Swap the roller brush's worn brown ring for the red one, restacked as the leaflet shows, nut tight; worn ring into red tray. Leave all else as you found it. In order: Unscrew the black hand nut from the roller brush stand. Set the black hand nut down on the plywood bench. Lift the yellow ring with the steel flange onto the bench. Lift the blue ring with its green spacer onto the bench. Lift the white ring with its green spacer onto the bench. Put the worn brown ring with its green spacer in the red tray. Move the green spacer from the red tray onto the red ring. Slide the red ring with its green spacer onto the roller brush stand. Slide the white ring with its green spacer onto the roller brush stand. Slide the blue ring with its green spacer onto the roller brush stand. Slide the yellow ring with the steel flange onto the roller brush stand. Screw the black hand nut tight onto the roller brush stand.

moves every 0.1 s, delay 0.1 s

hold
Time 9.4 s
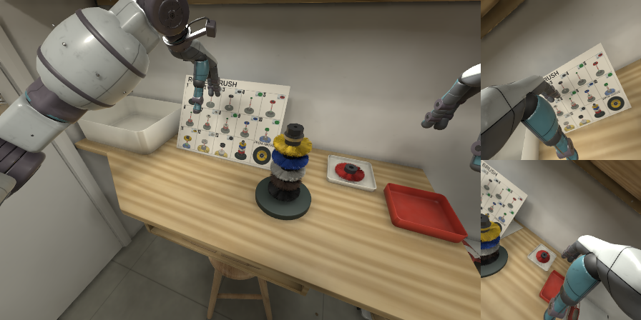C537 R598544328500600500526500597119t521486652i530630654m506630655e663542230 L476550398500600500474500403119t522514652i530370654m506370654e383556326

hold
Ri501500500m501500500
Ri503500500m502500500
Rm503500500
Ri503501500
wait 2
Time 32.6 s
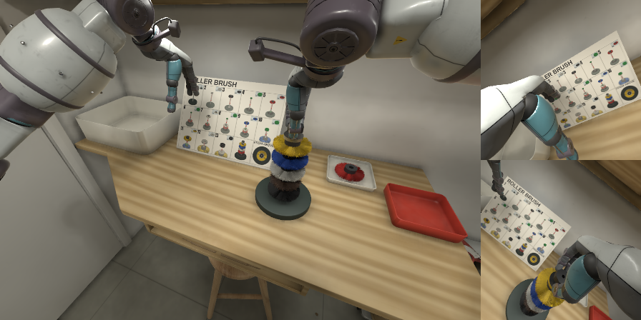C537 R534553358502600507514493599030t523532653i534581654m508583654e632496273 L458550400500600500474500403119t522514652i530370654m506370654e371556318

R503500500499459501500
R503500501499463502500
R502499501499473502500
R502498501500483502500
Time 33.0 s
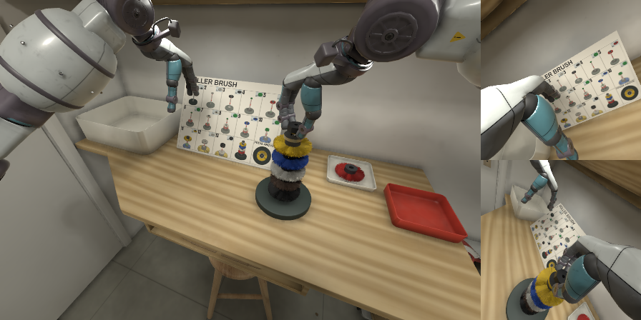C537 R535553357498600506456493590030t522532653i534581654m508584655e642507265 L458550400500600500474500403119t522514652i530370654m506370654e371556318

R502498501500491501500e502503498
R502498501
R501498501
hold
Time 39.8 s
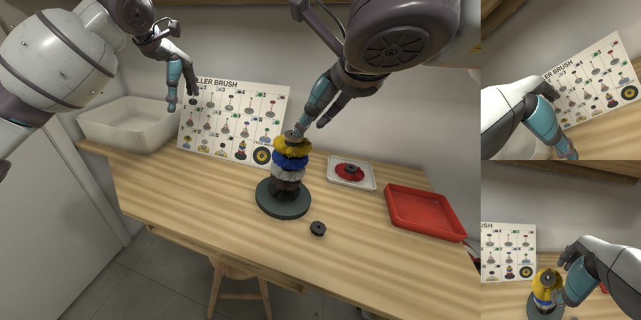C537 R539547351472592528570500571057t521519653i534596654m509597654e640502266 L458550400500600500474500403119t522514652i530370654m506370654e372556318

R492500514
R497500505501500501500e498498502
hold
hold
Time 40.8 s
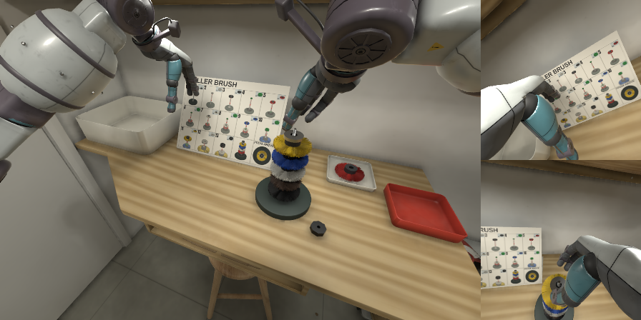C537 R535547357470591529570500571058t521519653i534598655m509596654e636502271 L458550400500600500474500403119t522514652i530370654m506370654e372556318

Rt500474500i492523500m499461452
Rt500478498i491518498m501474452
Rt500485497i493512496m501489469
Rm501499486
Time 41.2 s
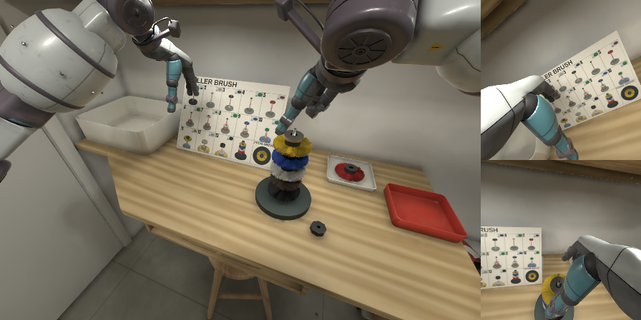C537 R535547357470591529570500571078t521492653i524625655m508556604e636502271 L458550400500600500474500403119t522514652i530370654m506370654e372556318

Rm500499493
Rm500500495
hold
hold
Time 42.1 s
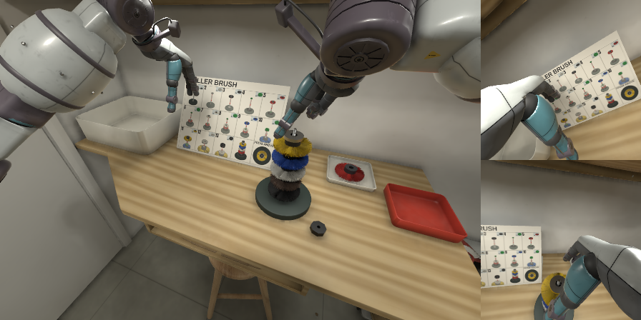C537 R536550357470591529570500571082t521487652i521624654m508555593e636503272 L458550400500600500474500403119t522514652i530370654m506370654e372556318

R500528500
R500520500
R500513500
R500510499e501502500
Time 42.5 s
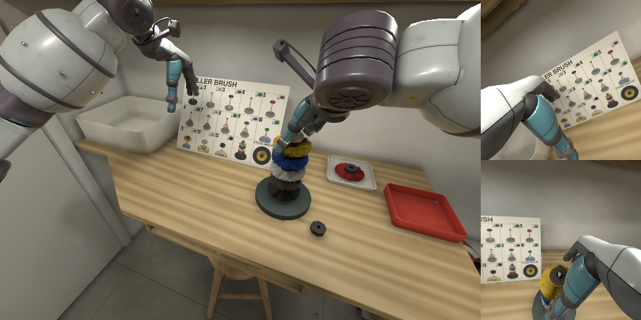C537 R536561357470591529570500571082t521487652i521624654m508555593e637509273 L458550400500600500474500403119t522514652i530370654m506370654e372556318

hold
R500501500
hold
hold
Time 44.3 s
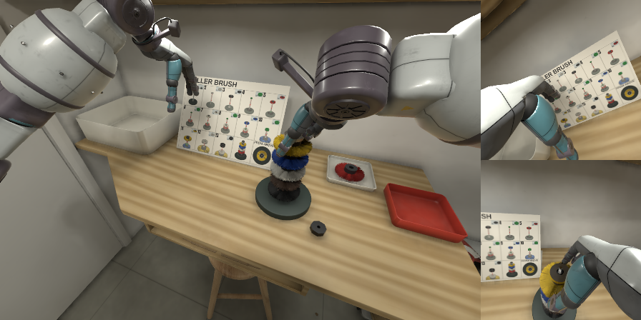C537 R536563356470591529570500571057t522506654i521612655m508554588e637510273 L458550400500600500474500403119t522514652i530370654m506370654e372556318

Rm500500496
Ri501480500m500500496
R500497500
R500488500t500522499m500500496
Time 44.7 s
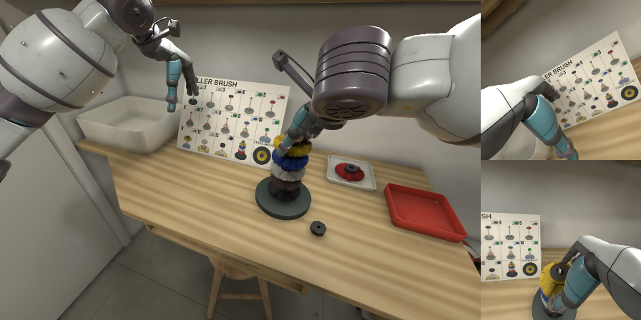C537 R536563356470591529570500571057t522506653i522612655m509554583e637510273 L458550400500600500474500403119t522514652i530370654m506370654e372556318

R500475500
R500463500
R503457499m500502498e500479491
R511463497e506483485
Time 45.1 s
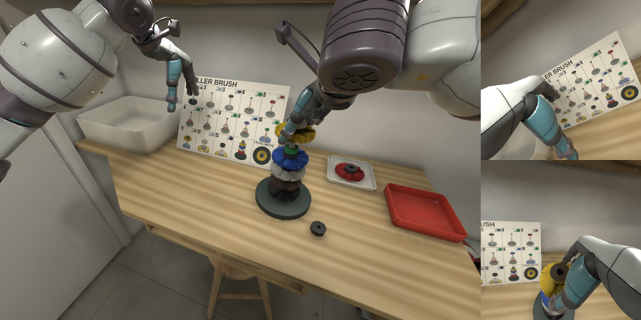C537 R536552356470591529570500571057t521506653i521612655m509554580e637506272 L458550400500600500474500403119t522514652i530370654m506370654e372556318

R522473494e513490478
R537487491
R548499489
R552513488
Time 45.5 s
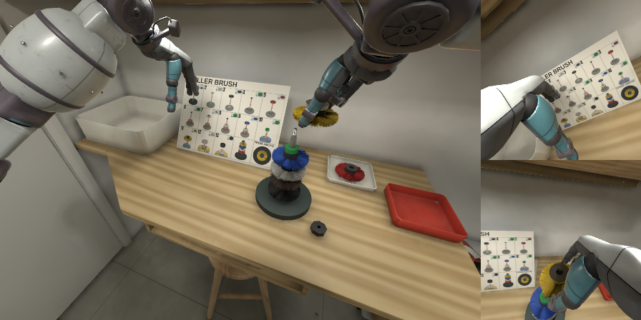C537 R548543354470591529570500571058t521506653i521612655m509556578e642502263 L458550400500600500474500403119t522514652i530370654m506370654e372556318

R548524489e530525459
R540536491e525526464
R532544493e520526470
R525550494e515526477
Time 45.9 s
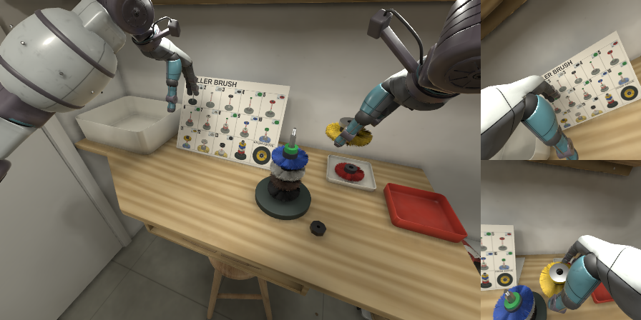C537 R566554349470591529570500571058t521506653i521612655m509556578e654512246 L458549400500600500474500403119t522514652i530370654m506370654e372556318

R520552496e512527483
R515553497e510525487
R511556497e506525491 Le500500500
R508557498e505526495
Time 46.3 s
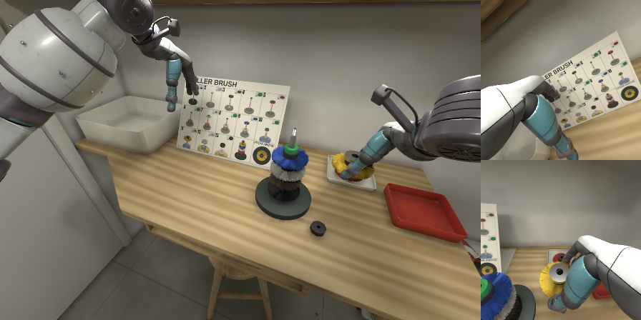C537 R574577347470591529570500571058t521506653i521612655m509556578e659523239 L458549400500600500474500403119t522514652i530370654m506370654e371556318

R506555500e503524498
R504555499e501522501
R502550499e500522502
R501539500e500517503
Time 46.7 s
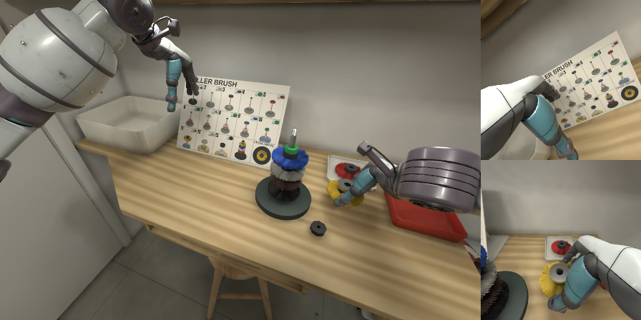C537 R576600347470591529570500571058t521506653i521612655m509556578e661533238 L458550400500600500474500403119t522514652i530370654m506370654e372556318

R500526500e499511503
R500516500e500508501
R500509500e500505500
R500505499e500503500
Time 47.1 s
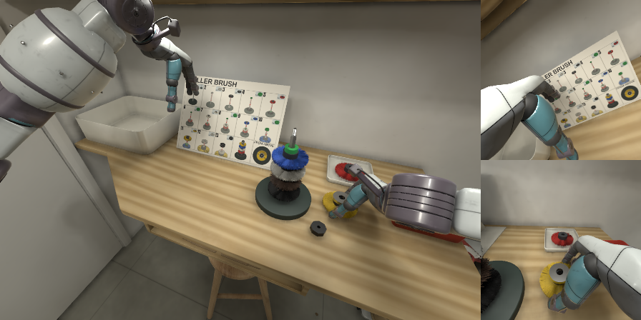C537 R577611347470591529570500571058t521506653i521612655m509556578e660539239 L458550400500600500474500403119t522514652i530370654m506370654e372556318

hold
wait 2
Rt500515500i501485501
R499500500501500500500t500504500i500496500
Rt500499500i500501500
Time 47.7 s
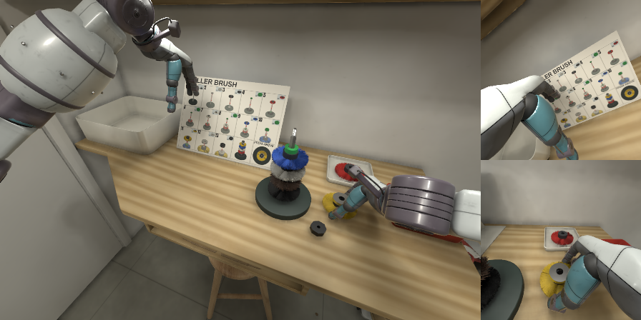C537 R577612347470591529570501571057t522507653i521613655m509556578e660540239 L458550400500600500474500403119t522514652i530370654m506370654e372556318

hold
Rt500499500
R500499500t500499500i500500501
R500491500t500497500i500503500
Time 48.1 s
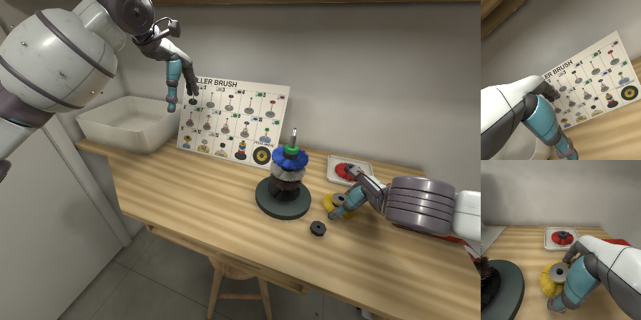C537 R577612347470591530570500571060t522505653i521615655m509556578e660540239 L458550400500600500474500403119t522514652i530370654m506370654e372556318

R500480500t500490500i501507500m500499505
R500467500t500488500i501509499m500499507e501484497
R500459500t500492500i500506500m500500507e501478497
R499452500i500501500m500500508 Le499498500
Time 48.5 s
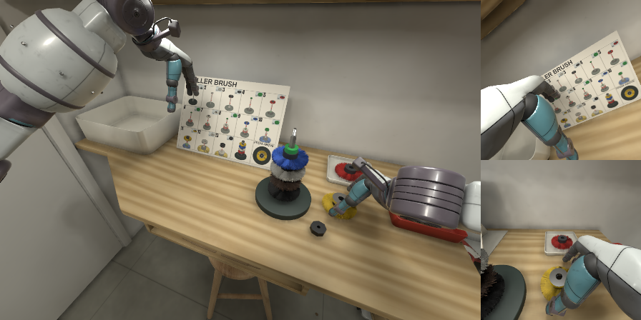C537 R576604347470590530570500571073t522496653i522623655m509555582e661536238 L458550400500600500474500403119t522514652i530370654m506370654e372556318

R497449500m500500507
R495447501m500499506
R492449502
R489449503
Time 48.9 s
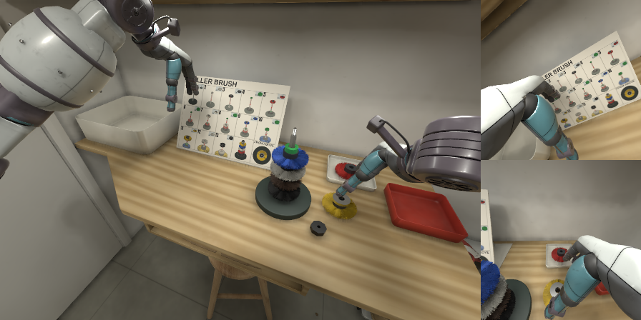C537 R575583347470590530571500571076t522493653i522624655m509555591e661527237 L458549400500600500474500403119t522514652i530370654m506370654e371555318

R485450504e492473512
R479453505
R473456506
R466463508
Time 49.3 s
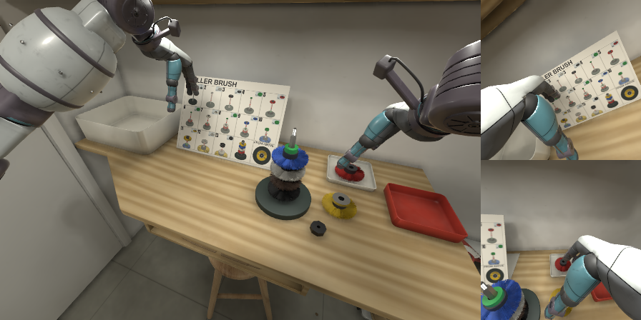C537 R569562349469590530570500571076t522493653i522624655m509554593e657517242 L458550400500600500474500403119t522514652i530370654m506370654e371555318

R461469511
R455479512e472477540
R452488512e470478540
R455494511
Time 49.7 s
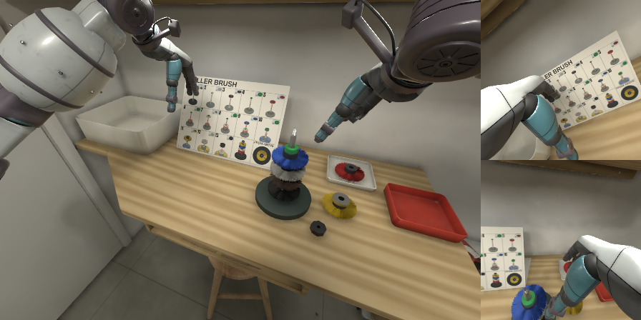C537 R553548353469590530570500571076t522493653i522624655m509554593e648507256 L458550400500600500474500403119t522514652i530370654m506370654e371555318

R462498509
R474500506500500500500
R485501503
R494500501
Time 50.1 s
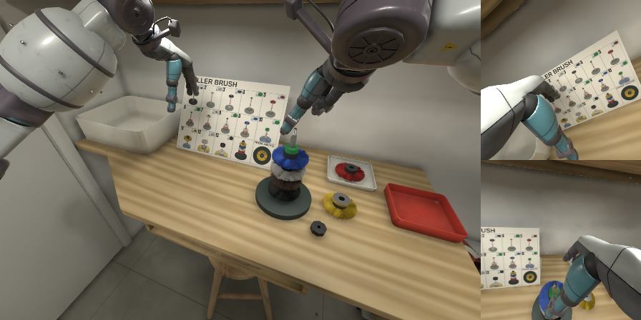C537 R537547357470591530570500571076t522493653i522624655m509554593e637503270 L458550400500600500474500403119t522514652i530370654m506370654e372555318

hold
hold
hold
R501508500
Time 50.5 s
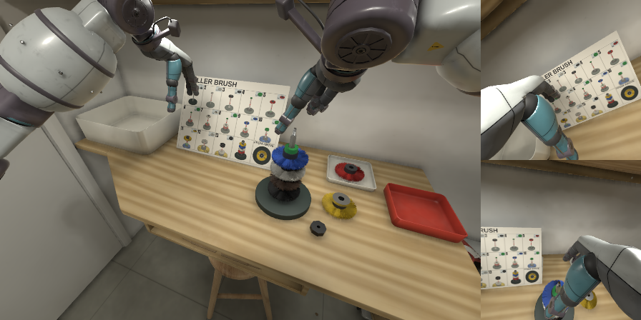C537 R536547357470591530570500571076t522493653i522624655m509554593e636502271 L458550400500600500474500403119t522514652i530370654m506370654e371555318

R501517499
R501528499
R501536500e502516504
R501539501e502516504
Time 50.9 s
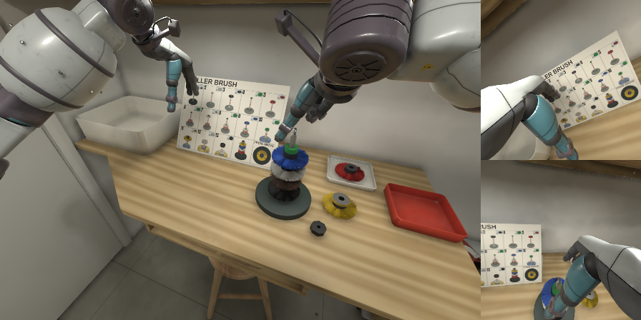C537 R536553357470591530570500571076t522493653i522624655m509554593e637506272 L458550400500600500474500403119t522514652i530370654m506370654e371555318

R500537500
R500530500
R500523500
R500515500
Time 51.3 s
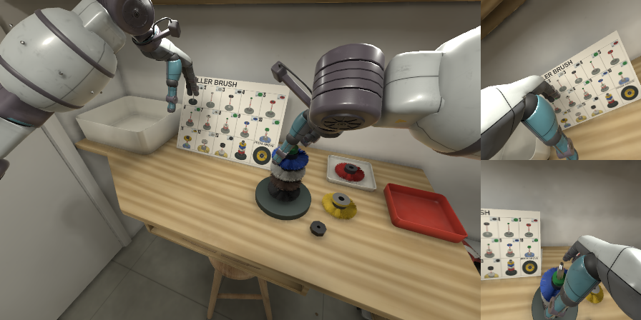C537 R536569357470591530570500571076t522493653i522624655m509554593e637513274 L458550400500600500474500403119t522514652i530370654m506370654e371555318

R500509500
R500504500
hold
hold
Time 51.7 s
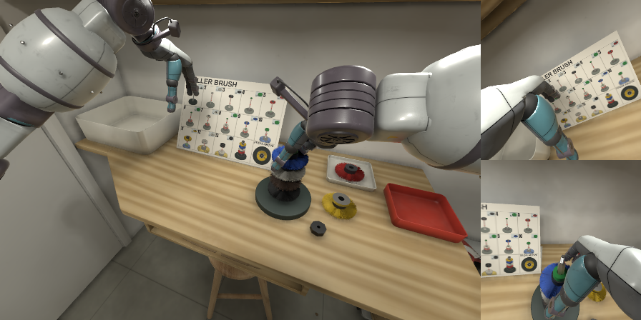C537 R536573357470591530570500571076t522493653i522624655m509554593e637516275 L458550400500600500474500403119t522514652i530370654m506370654e371555318

hold
Rt500503500i500497500
Rt500507500i500493500
Rt500509500i500491500
Rt499510500i499491500
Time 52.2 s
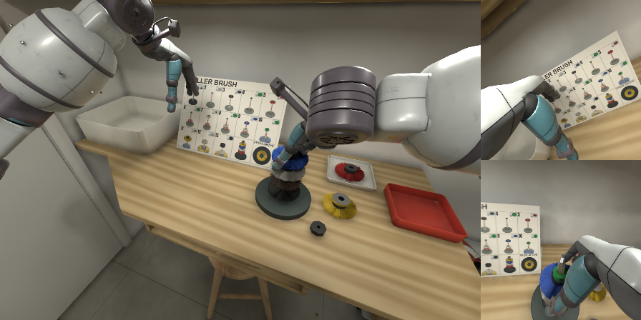C537 R536573357470591530570500571068t522498654i522618655m509554593e637516275 L458550400500600500474500403119t522514652i530370654m506370654e371555318

Rt499510500i499490500
Rt500502500i500498500
Rt500509501i501491501m500500497
Rt501517501i502483501m500499496
Rt501521500i502480500
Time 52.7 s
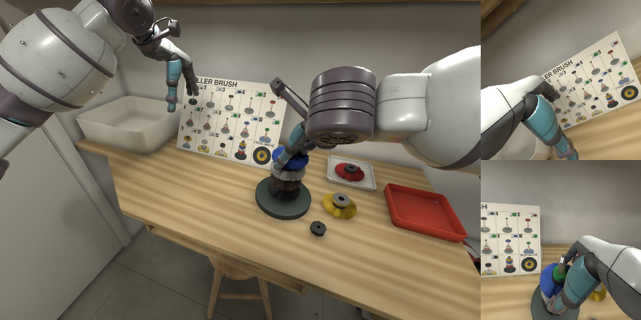C537 R536573357470591530570500571059t522503654i521612655m509554592e637516275 L458550400500600500474500403119t522514652i530370654m506370654e371555318

Rt501521500i502479500m500500496
Rm500500496
Ri501480500m500500496
Rm500500496
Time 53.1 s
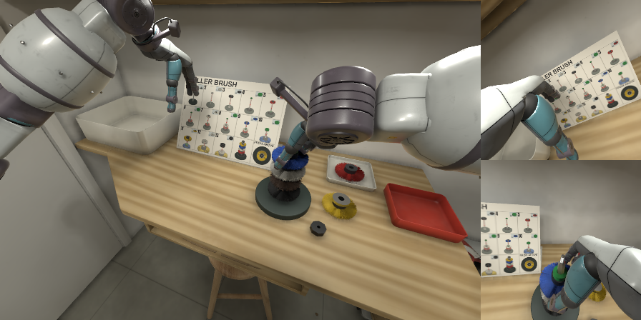C537 R536573357470591530570500571057t522505654i522611655m509554587e637516275 L458550400500600500474500403119t522514652i530370654m506370654e371555318

hold
Rm500500496
R500494500
R500483500
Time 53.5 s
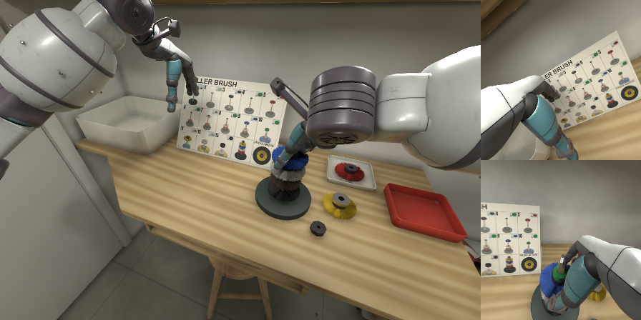C537 R536573357470591530570500571057t522505654i521611655m509554582e637516275 L458550400500600500474500403119t522514652i530370654m506370654e371555318

R500470500m500501498e498482496
R500460499e497475494
R500454499
R500453499
